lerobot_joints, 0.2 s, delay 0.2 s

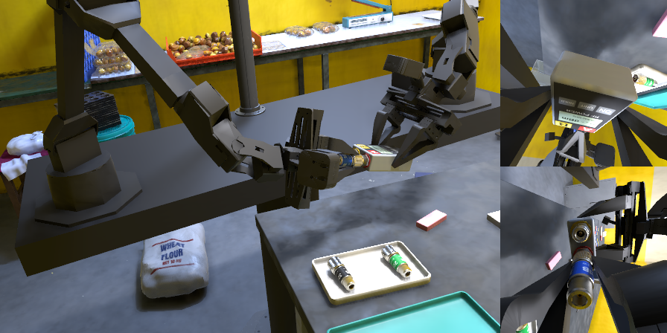R joints 35 24 112 103 52 -55, 381 -58 931, 2 95 -31, -19 31 93, 20. L joints 45 23 100 62 36 -91, 363 23 913, 1 -74 -67, 100 0 1, 54. Camera 900 -416 1245, -84 30 -45, 38 92 -10
{"right_j1.pos": 34.5, "right_j2.pos": 24.0, "right_j3.pos": 111.7, "right_j4.pos": 102.7, "right_j5.pos": 52.5, "right_j6.pos": -55.1, "right_grip.pos": 30, "left_j1.pos": 44.6, "left_j2.pos": 22.8, "left_j3.pos": 100.2, "left_j4.pos": 61.9, "left_j5.pos": 36.1, "left_j6.pos": -91.0, "left_grip.pos": 83}

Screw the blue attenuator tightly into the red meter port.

{"right_j1.pos": 34.5, "right_j2.pos": 24.0, "right_j3.pos": 111.7, "right_j4.pos": 102.1, "right_j5.pos": 52.2, "right_j6.pos": -9.7, "right_grip.pos": 15, "left_j1.pos": 44.6, "left_j2.pos": 22.8, "left_j3.pos": 100.2, "left_j4.pos": 62.1, "left_j5.pos": 36.1, "left_j6.pos": -90.7, "left_grip.pos": 67}
